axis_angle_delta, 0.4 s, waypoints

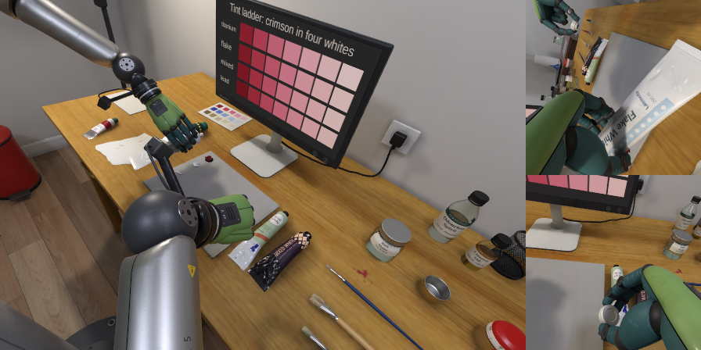R 429 8 125, 0 44 -90, 100 1 1, 20, tips 15 27 125, 25 62 125, 6 63 125, -10 43 56, -22 42 51. L 428 338 75, 47 3 -88, -12 99 -2, 40, tips 16 -20 124, 21 -75 125, 4 -74 125, -12 -72 121, -28 -71 109. Camera 324 -261 520, 41 61 -68, 89 -44 13

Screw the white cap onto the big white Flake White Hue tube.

right position: -0.4 -8.9 3.5; rotation: 0.99 0.05 0.11 22.7; gripper: 0.5; thumb: 0.2 1.6 -0.4; index: -0.2 -0.9 -0.3; middle: 0.0 -0.6 -0.2; ring: 0.0 0.0 0.1; little: 0.0 0.0 0.0
left position: -0.1 -3.1 1.6; rotation: -0.14 -0.14 -0.98 14.8; gripper: 2.5; thumb: -0.1 -2.1 -0.5; index: -0.1 1.2 -0.2; middle: 0.0 0.7 -0.2; ring: 0.0 0.3 0.0; little: 0.0 0.0 0.0
